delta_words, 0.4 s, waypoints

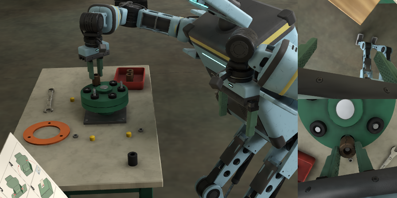R -217 671 1594, 0 100 0, -74 0 -68, 29. L 216 567 1021, 0 100 0, -43 0 90, 110. Base. Camera 817, -1 44 90, 100 2 0

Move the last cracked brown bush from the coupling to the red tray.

R right 17 up 45 away 29 tipaway 1 cw 1 close 8 L away 1 tipaway 0 B500500500
